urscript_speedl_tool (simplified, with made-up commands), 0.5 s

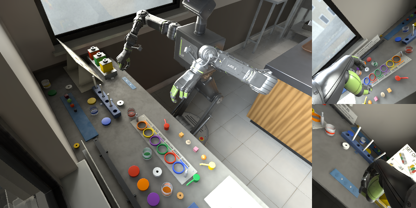R -223 842 1136, 0 100 0, -68 0 -73, 2, tips 18 34 106, 18 57 108, 7 44 63, -10 41 57, -22 41 51. L 120 614 628, 1 100 0, 83 -1 55, 58, tips 15 -11 124, 24 -83 125, 7 -83 125, -10 -40 66, -22 -39 60. Base. Camera 962, 0 73 68, 100 -1 0

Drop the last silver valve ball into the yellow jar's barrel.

right: speedl(in_tool([-0.205, 0.039, -0.099, 0.00, 0.00, 0.00]), a=5)
right: rq_move(255)
right: set_thumb([0.000, 0.000, 0.000])
right: set_index([0.000, 0.000, 0.000])
right: set_middle([0.000, 0.000, 0.000])
right: set_ring([-0.001, 0.002, -0.001])
right: set_little([0.000, 0.000, 0.000])
left: speedl(in_tool([0.002, 0.000, 0.000, 0.00, 0.00, 0.00]), a=5)
left: rq_move(102)
left: set_thumb([0.000, 0.000, 0.000])
left: set_index([0.000, 0.000, 0.000])
left: set_middle([0.000, 0.000, 0.000])
left: set_ring([0.000, 0.000, 0.000])
left: set_little([0.000, 0.000, 0.000])
set_base([0.000, 0.000, 0.000])
